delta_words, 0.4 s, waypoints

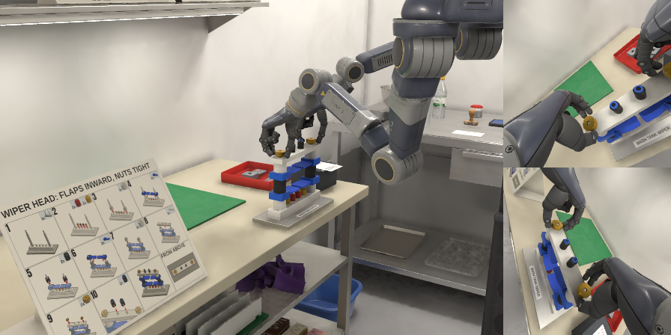R 178 422 1767, 0 100 1, -100 0 -8, 35, tips 15 23 124, 23 76 126, 6 70 125, -10 41 62, -22 40 56. L 77 423 1616, 0 100 0, 84 0 -55, 33, tips 15 -23 125, 24 -71 125, 7 -71 125, -10 -40 65, -22 -40 58. Base. Camera 1509, 0 28 96, 100 0 0

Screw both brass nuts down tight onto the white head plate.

R near 1 ccw 28 close 7t501506499i501496499m500497499r500499504l501499502 L right 1 up 1 away 1 ccw 27 open 1t500500500i500500500m500500500r500500500l501500501 B500500500
